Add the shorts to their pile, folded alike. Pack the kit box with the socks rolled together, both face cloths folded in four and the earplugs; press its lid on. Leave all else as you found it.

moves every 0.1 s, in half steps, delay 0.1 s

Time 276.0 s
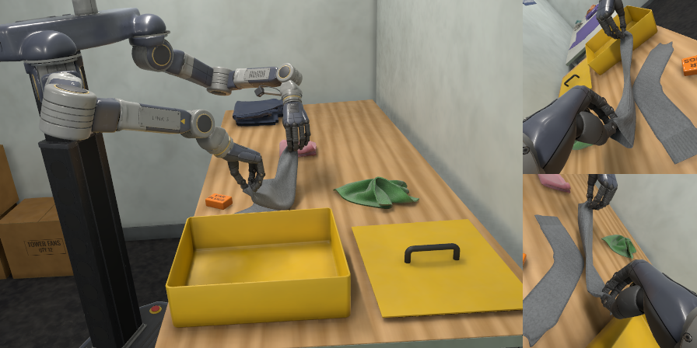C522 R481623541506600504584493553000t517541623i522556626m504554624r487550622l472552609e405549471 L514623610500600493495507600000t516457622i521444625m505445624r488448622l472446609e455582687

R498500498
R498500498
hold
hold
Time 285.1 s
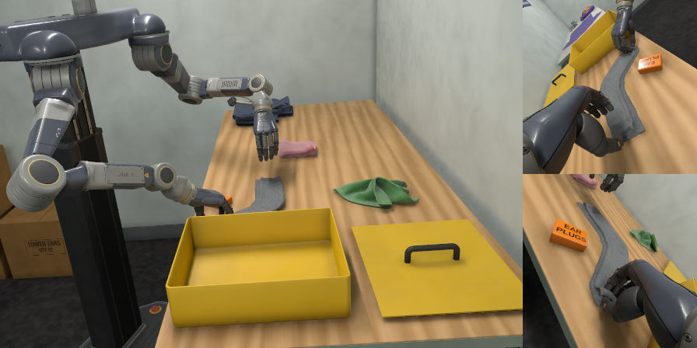C522 R456655551513599508583485553009t516539621i521562624m504565624r487563621l473565609e379585475 L490633627500600493495507600049t515485624i521421625m504421625r488420622l472418610e427590697

R502500502504502496500t500503499i500497500m500498500r500498500l500498500
R500500502504500494500m500498500r500498500l500498500
R500500502504500492500t500503500i500497500r500498500l500498500
R500500502504500492500m500498500r500498500l500498500
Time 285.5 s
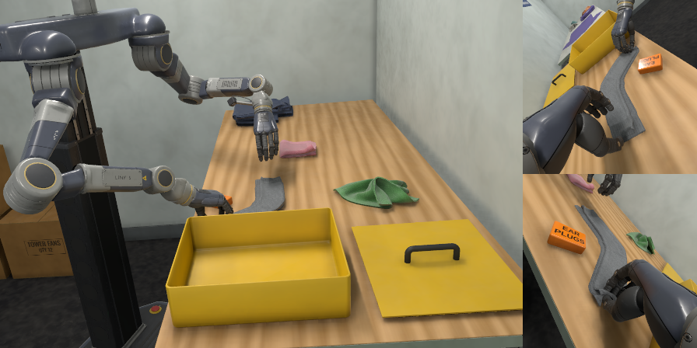C522 R456655551517598511583480553004t516541621i521559624m504562624r487560621l472562609e377587476 L490633627500600493495507600049t515485624i521421625m504421625r488420622l472418610e427590697

R500500502504500494500t500503499r500498500l500498500
R500500500504500494500t500504499i499497499m500498500r500498500l500498500
R500502500i499496499m500498500r500498500l500498500
hold
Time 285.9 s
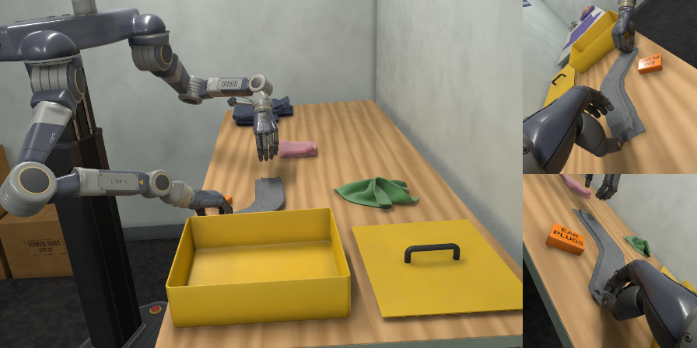C522 R457655552522597513581474552001t516542621i521558624m504560624r487558621l472560609e373589477 L490633627500600493495507600049t515485624i521421625m504421625r488420622l472418610e427590697

Rt500504499m500498500r500499500l500499500
Ri500496499r500499500l500499500
hold
Rt500505499i500495499m500498500r500499500l500499500
Rr500499500l500499500
Rt501506498i500494498m500497499r500498500l500499500
Rl500498500
Rm500497499r500498500
Rt500506498
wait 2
R502492500496500506500
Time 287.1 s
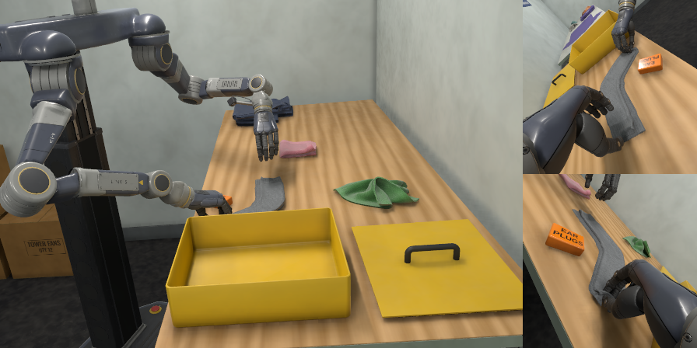C522 R457655552522597513581474552000t516543622i521558625m504558624r487554622l472556609e373589477 L490633627500600493495507600049t515485624i521421625m504421625r488420622l472418610e427590697

R506482504493498514500
R510478507491498517500e575460482
R511478509489498517500i500493498
R511480509489498517500
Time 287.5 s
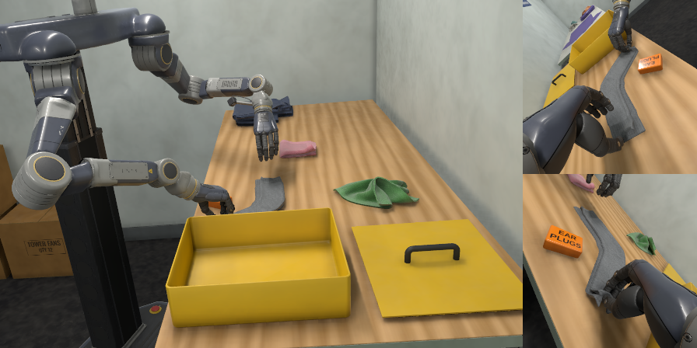C522 R459651552512599508583486554000t516543622i521558625m504557624r487553622l472556609e382584474 L490633627500600493495507600049t515485624i521421625m504421625r488420622l472418610e427590697

R513482511487498519500t500507497
R515486511487496519500m500498500
R517488513487496519500l500499500
R519490515487498519500
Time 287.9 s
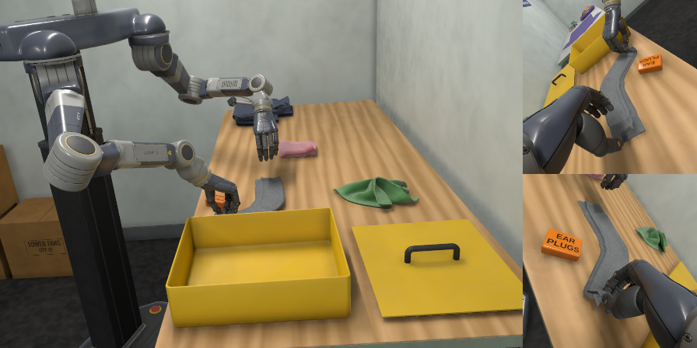C522 R461648554498600498582503557000t516543622i521557625m504556624r487553622l472556609e400575475 L490633627500600493495507600049t515485624i521421625m504421625r488420622l472418610e427590697

R519492515485498519500i499493498r500499500
R517496515485496519500
R517500515487496519500
R517506515487496519500m500498499
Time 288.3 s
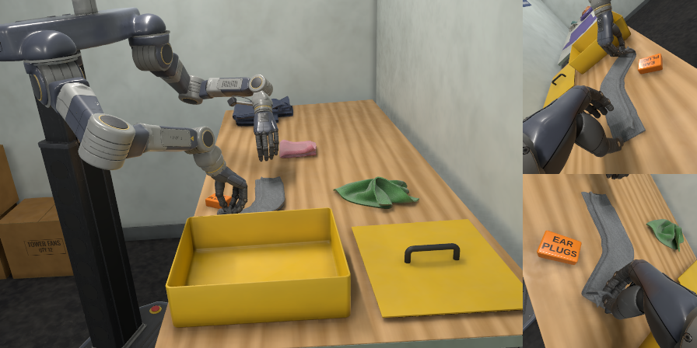C522 R465647557483598487579521557000t516543622i521557625m504556625r487553622l472555609e417568481 L490633627500600493495507600049t515485624i521421625m504421625r488420622l472418610e427590697

R517508513487496519500
R515510513487498517500
R515510511489498515500
R511514509489498515500
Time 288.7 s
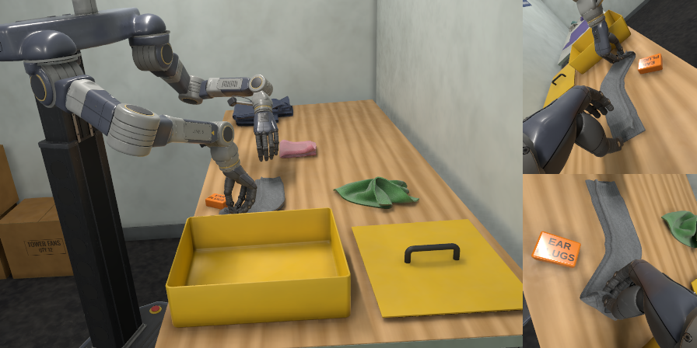C522 R468649560470593477574538556000t516543622i521557625m504555624r487553622l472555609e428566490 L490633627500600493495507600049t515485624i521421625m504421625r488420622l472418610e427590697

R508518508489500513500e530502540
R504512504494500508500e519498525
Re506498508
hold
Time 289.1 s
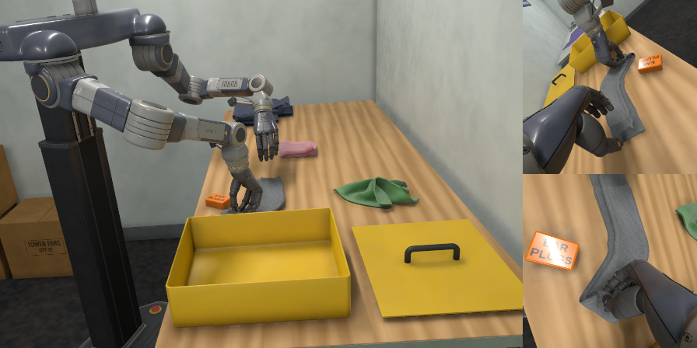C522 R470652561462588472570547554000t516543622i521557625m504555624r487553622l472555609e434566498 L490633627500600493495507600049t515485624i521421625m504421625r488420622l472418610e427590697

hold
hold
hold
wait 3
R498498500506500492500t501507498
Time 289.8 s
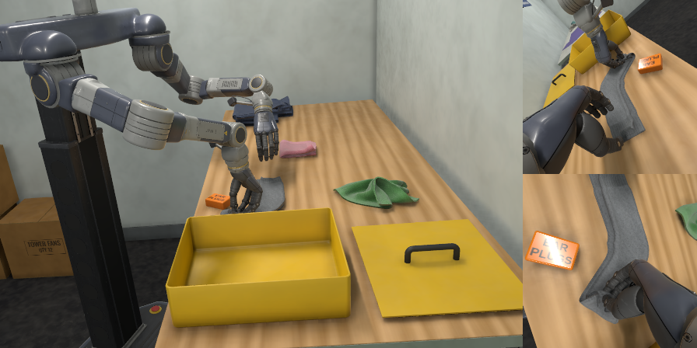C522 R470652561462588472570547554000t516543622i521557625m504555624r487553622l472555609e434565498 L490633627500600493495507600049t515485624i521421625m504421625r488420622l472418610e427590697

R500496502511500483500t500502500i500497499m500501500r500503500l500503500
R500494500515500481500t500494502i500501500m500504501r500507500l500506500
R500494500515500481500t499490502i500504500m500506501r500509500l500508500
R500494502515500479500t500487502i500507500m500506501r500508500l500507500
